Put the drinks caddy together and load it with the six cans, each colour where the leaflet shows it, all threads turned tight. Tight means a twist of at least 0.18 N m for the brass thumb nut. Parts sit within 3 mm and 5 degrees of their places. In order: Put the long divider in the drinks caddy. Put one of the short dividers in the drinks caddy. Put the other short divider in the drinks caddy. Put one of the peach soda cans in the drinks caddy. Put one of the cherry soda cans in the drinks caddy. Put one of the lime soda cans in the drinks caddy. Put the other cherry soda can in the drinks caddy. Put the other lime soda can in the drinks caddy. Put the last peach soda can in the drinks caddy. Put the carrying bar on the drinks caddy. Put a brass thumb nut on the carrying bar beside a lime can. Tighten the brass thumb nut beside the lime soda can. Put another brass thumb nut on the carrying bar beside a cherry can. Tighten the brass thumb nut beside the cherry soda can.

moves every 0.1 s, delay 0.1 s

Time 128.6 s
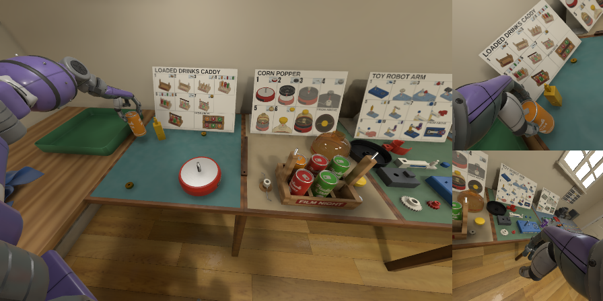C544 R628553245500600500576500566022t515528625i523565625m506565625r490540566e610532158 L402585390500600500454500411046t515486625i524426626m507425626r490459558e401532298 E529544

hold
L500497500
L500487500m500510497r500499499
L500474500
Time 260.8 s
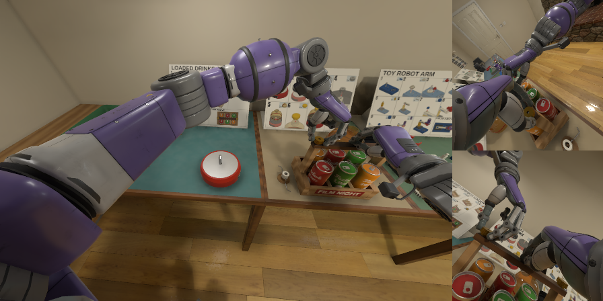C544 R599572329506572569505431572000t516552621i525555626m506555626r490542559e613564206 L572570332501600498405502530024t514474624i524436626m506435625r490459557e482534318 E529544

L500501502500459501500t501505500r500501506
L501501501500455501500t501502500r500501506
L501502501499453501500i500499500r500500505e498491500
L501501501499451500500
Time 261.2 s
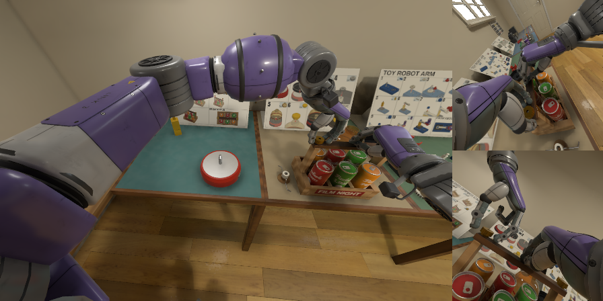C544 R599572329506572569505431572000t516552621i525555626m506555626r490542559e613564206 L572570332500600499404500472034t515478624i524429626m506429625r490460563e475528321 E529544

L501500502499449500500
L501500502499447501500r500500501
L501501502500446501500
L501502501500446501500e542490483
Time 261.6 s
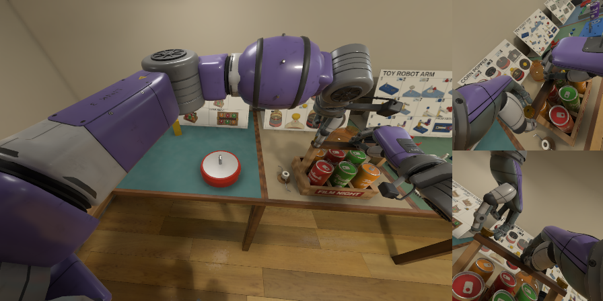C544 R599573329506572569505431572000t516552621i525555626m506555626r490542559e613564206 L572570332501600498448499415034t515478624i524429626m506429625r490460566e481526319 E529544

L501501501500446502500e548487477
L501500502499446502500
L500500501499446502500
L500503500499450502500t500497500i500505500m500504500
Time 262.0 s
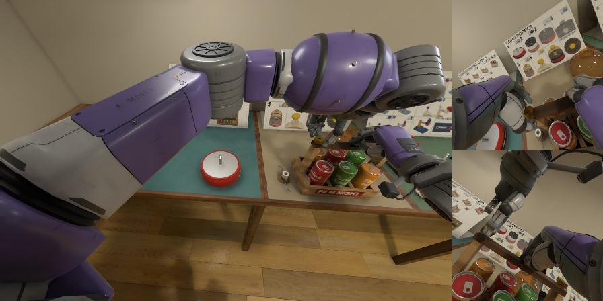C544 R598572329506572569505431572000t516552621i525555626m506555626r490542559e613564206 L572569333502600498523498403034t515478624i524429626m506429625r490460566e499522310 E529544

L500502499499456502500t500496500i500506500m500505500
L500502499499468501500t500496500i500506500m500505500
L500502500500483501500t500496500i500506500m500505500
Lt500497500i500506500m500505500
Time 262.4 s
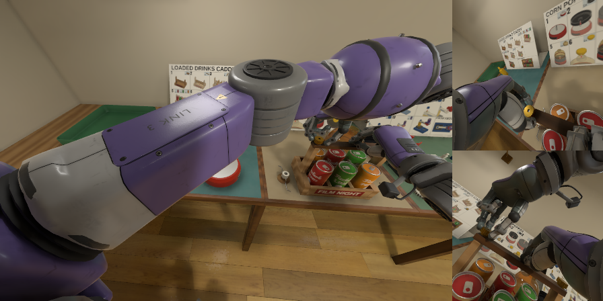C544 R598572329506572569505431572000t516552621i525555626m506555626r490542559e613564206 L572570332501600498569498428025t515474624i524434626m506434625r490460566e516524296 E529544

Lt500497500i499501499m500505500
Lt500496500i499500499m501500500
L501501500500504500500t500499500i499504499m500501499
L501501500500515500500t501494499i499508499m500504498r500500499
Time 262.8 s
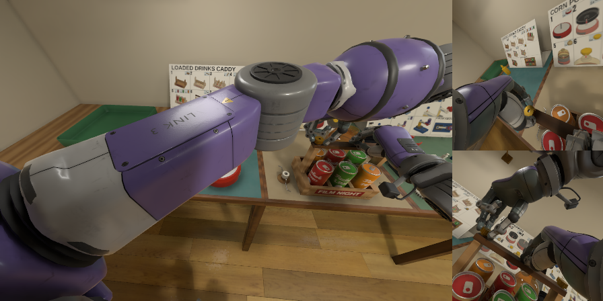C544 R599572329506572569505431572000t516552621i525555626m506555626r490542559e613564206 L572570332501600499572499431020t515471624i524436625m507436626r490460566e518525294 E529544

L501501502500529500500t501490497i499511498m499508497r500500497e471494529
L501502501499541499500t501488496i499511497
L501501501499549499500t501487496i499511497m500508497r500500497
L502501500500553499500i498510497r500500497e452495531
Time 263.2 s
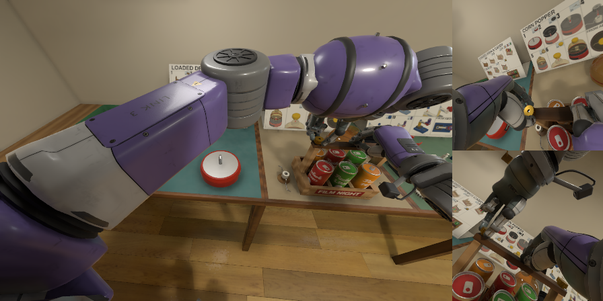C544 R599572329506572569505431572000t516552621i525555626m506555626r490542559e613564206 L572570332501600499533498406017t515470624i525438626m506438625r490460563e507523305 E529544

L502501500500553500500
L502501499499552500500t501486496r500500497
L502501499499552499500e458505517
L501501499499553499500r500499497
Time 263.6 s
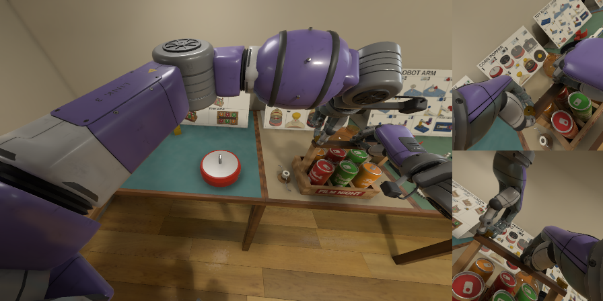C544 R598571328506572569505431572000t516552621i525555626m506555626r490542559e613563206 L572569332500600499457499410017t514470624i524439626m506438625r490460560e488522316 E529544

L501502499499552499500
L501502499499550499500
L501502500499549499500t503487496r500499498e491513503
L501501500499549499500
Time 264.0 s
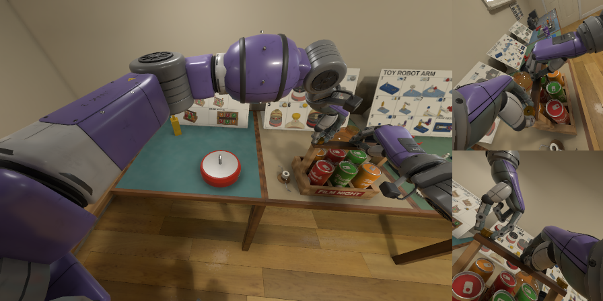C544 R598572328506572569505431572000t516552621i525555626m506555626r490542559e613563206 L572569332500600499407500463017t513470624i524439626m506438625r490459557e475527320 E529544

L501501500499548499500t503489497i499508497m500507497
L501502499499542499500t501495499i499503499m500503499r500500501
L501501499500536499500t499500500i500499500m500499500r500501501
L501501499500522500500t499500500i500498500m500498500
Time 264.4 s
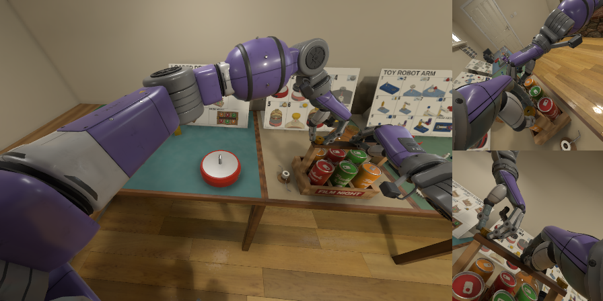C544 R598572328506572569505431572000t516552621i525555626m506555626r490542559e613563206 L572569332501600499404502526018t514472624i524439626m506438625r490458556e479532319 E529544

Lt500501500i500498500m500498500
L501502501500491501500t500501499i500497500m500497500
L501501502500477501500t500503499i500495500m500495500r500500501e481495505
L500501502499466501500t501506500i500492500m500493500r500501504
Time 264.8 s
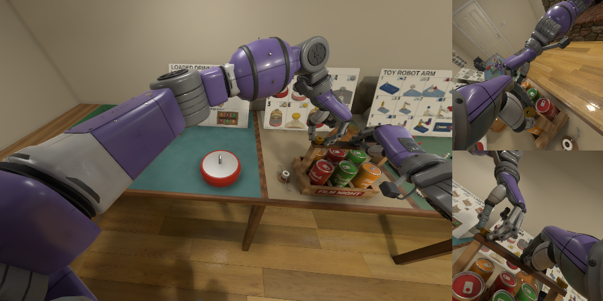C544 R598572329506572569505431572000t516552621i525555626m506555626r490542559e613563206 L572569332501600499405501530024t513474624i524436626m506435625r490459557e482533319 E529544

L500501502499457501500t502505501m500495500r500501506
L501502501499453501500t502501501r500501506
L502501501500452500500r500500505e498490500
L502500501500451500500
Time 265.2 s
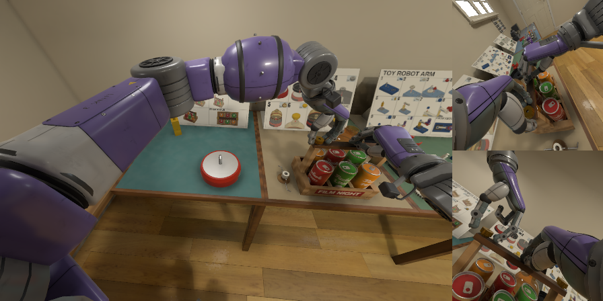C544 R599572329506572569505431572000t516552621i525555626m506555626r490542559e613564206 L572570332500600498405500469035t515479624i524429626m506429625r490460563e475529321 E529544

L501500501499449500500t500499500
L501500502499447501500
L501501502500446501500e540490486
L501501502500446501500e542487482
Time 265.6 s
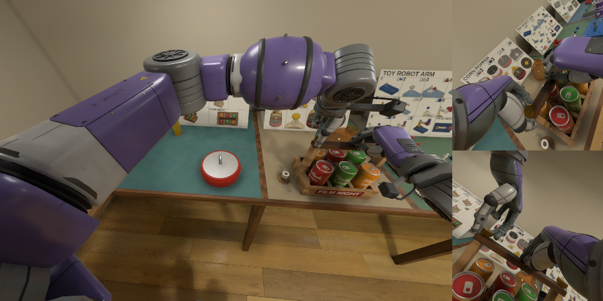C544 R599573329506572569505431572000t516552621i525555626m506555626r490542559e613564206 L572570332501600498452499412033t515477624i524429626m506429625r490460565e482526319 E529544

L501501501500446501500
L501501501499447502500
L501501500499446502500e550503467
L500502500499449502500t500495500i500506500m500505500
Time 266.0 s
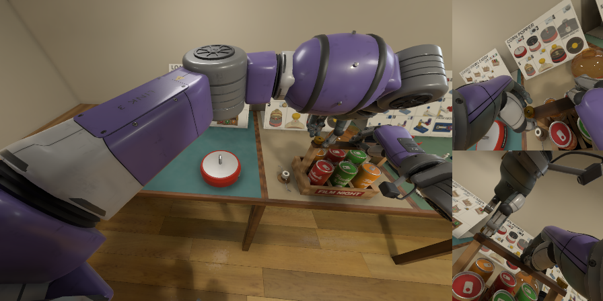C544 R599572329506572569505431572000t516552621i525555626m506555626r490542559e613563206 L572569332502600498527498404033t515477624i524429626m506429625r490460566e500523310 E529544

L500501500499459502500
L500501500499471501500t500495500i500507500m500505500
L500502500500486501500t500495500i500507500m500505500
Lt500496500i500507500m500505500
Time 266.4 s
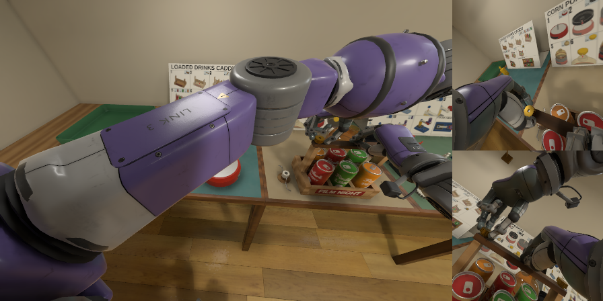C544 R598571328506572569505431572000t516552621i525555626m506555626r490542559e613563206 L572569332501600498572498431022t515472624i524436626m506434625r490460566e517524296 E529544

Lt500498500i499502499m500505500
Lt500497499i499504499m500501499
L501502500500506500500t501491497i499506498m500503498r500500499
L501502500500518500500t501486495i499509497m499505497r500500497
L501501501499532500500t501486496i498510497m499507498e468493530
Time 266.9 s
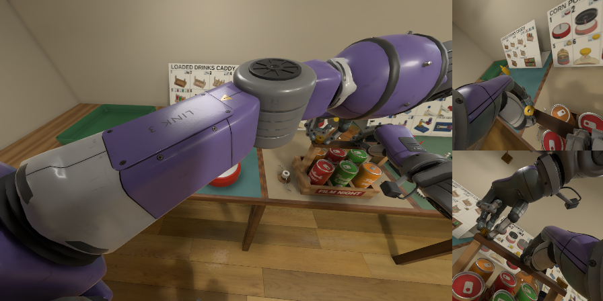C544 R598571328506572569505431572000t516552621i525555626m506555626r490542559e613563206 L572569332501600499571499429019t515471624i524437626m507437625r490460565e517524296 E529544

L501501502499543499500r500500497
L501501501500550499500m500506498r500500497
L501501500500552499500e452498530
L502501500499553499500r500500497
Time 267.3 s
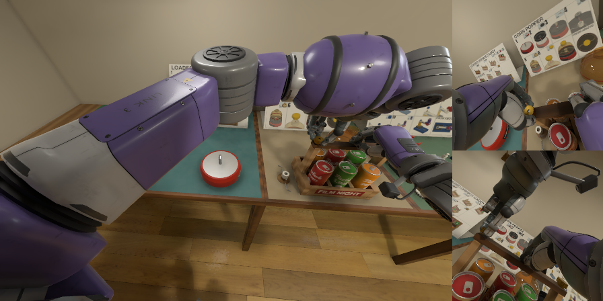C544 R599572329506572569505431572000t516552621i525555626m506555626r490542559e613564206 L572570332501600499520499402017t516470624i524438626m506438625r490460561e501523309 E529544

L502502500499553499500e457501520
L501501500500552499500r500499497
L501501500500553499500
L501502500500551499500
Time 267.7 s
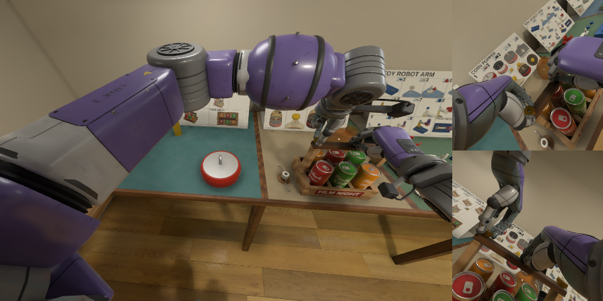C544 R599573329506572569505431572000t516552621i525555626m506555626r490542559e613564206 L572570332501600499445499417017t515470624i524438626m506438625r490460558e482524318 E529544

L502501500499551499500t501487496r500499499
L502501500499549499500
L501501500500549499500
L501501500501547499500t502489497i499506498m500504498r500499499
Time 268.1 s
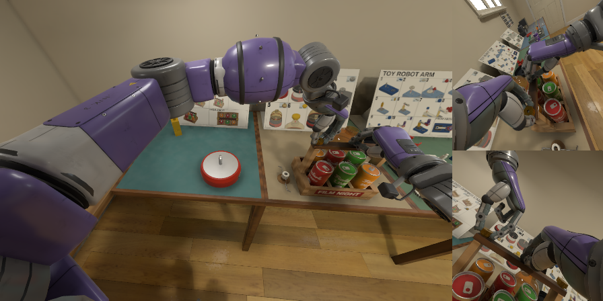C544 R599573329506572569505431572000t516552621i525555626m506555626r490542559e613564206 L572570332501600498403500475017t514470624i524439626m506437625r490458556e475530321 E529544

L501501500500542500500t501496499i500502499m500501499r499500500
L501501500500533500500t501500500i500499500m500499500r500501500
L501501500500519500500t500501500i500498500m500498500r500501501
L501502501500504500500t500501499i500497500m500498500
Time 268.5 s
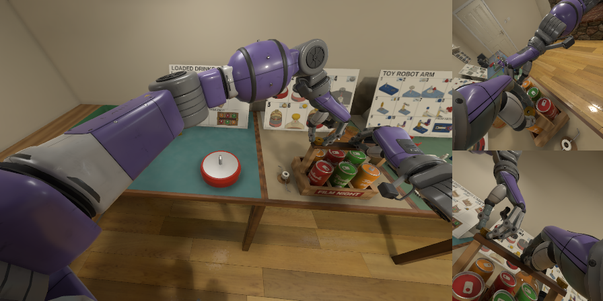C544 R599573329506572569505431572000t516552621i525555626m506555626r490542559e613564206 L572570332501600498406502534019t514472624i524439626m506437625r490458556e482534318 E529544

L501502502500488501500t499501499i500497500m500497500e489496504
L501502502500475501500t500504500i500493500m500494500r500500501
L500501501500464501500t500505500i500492500m500494500r500501505
L500500502500456501500i500494500r500501506
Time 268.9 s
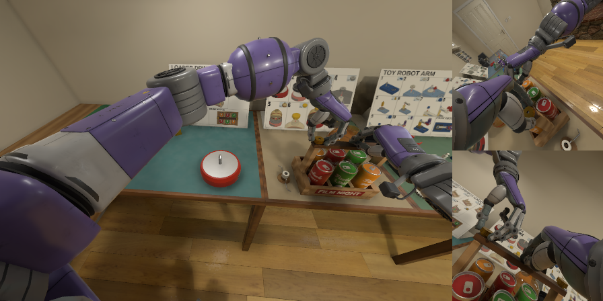C544 R598572329506572569505431572000t516552621i525555626m506555626r490542559e613563206 L572570332501600498402501522026t514475624i524435626m506433625r490459557e479532319 E529544

L501501501499453501500t501501501i500498500r500501506e490488502
L502501501499452500500r500500504
L501501501500450500500r500500503
L501500502500448500500t500499500
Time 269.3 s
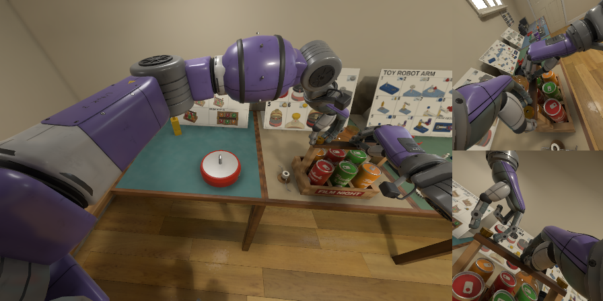C544 R599572329506572569505431572000t516552621i525555626m506555626r490542559e613563206 L572570332500600498410499457034t515478625i524429626m506429625r490460564e475527320 E529544

L501501502499447501500
L502501502499446501500
L501501501500447502500e543493481
L500501501500447502500
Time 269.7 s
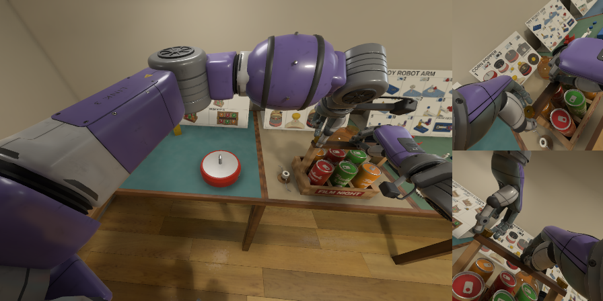C544 R598572329506572569505431572000t516552621i525555626m506555626r490542559e613563206 L572570332502600498464498407033t515477625i524429626m506429625r490460566e487524317 E529544

L501501501500447502500e548496471
L501502500499446502500t500498500i500501500
L500500500499452501500t500494500i500506500m501504501
L500502499499459501500
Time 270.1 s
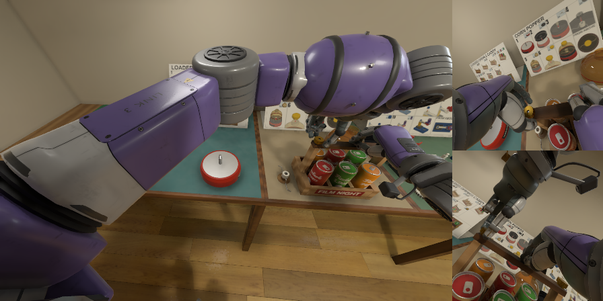C544 R598572329506572569505431572000t516552621i525555626m506555626r490542559e613564206 L572569333502600499539498408033t515477625i524429626m506429625r490460566e506523306 E529544

L500502500500474501500t500494500i500506500m500505500
L500502500500490501500t500495500i500506500m500506500
L500501501500498501500t500495500i500501500m500506500
Lt500500499m500506500
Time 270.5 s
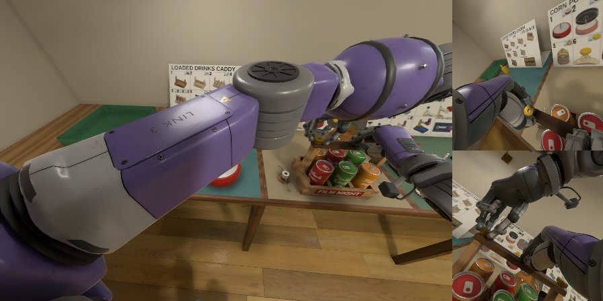C544 R598572329506572569505431572000t516552621i525555626m506555626r490542559e613564206 L572570332502600499573498431021t515471625i524435626m506434626r490460566e518525295 E529544

Lt500495499i499504499m500502499
Lt501490497i499508498m500503497r500500499
L501502501500508500500t501487497i499508498m500504497r500500497
L501502501500521500500
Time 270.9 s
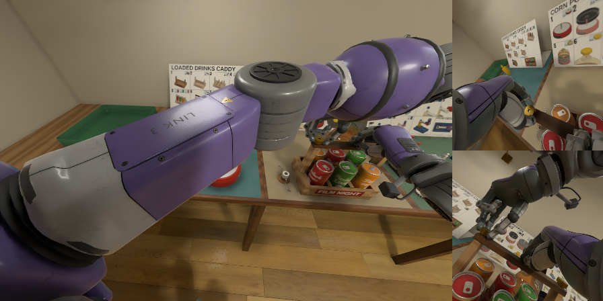C544 R599572329506572569505431572000t516552621i525555626m506555626r490542559e613564206 L572570332501600499573499431019t515470625i524437626m507437626r490460565e518525294 E529544

L501501502500535499500m499505498r500500497e464494534
L501501502499546499500r500500497
L501501501499551500500t501487496i498508498m500506498
L502501501500552500500t501486496r500500497e453498528
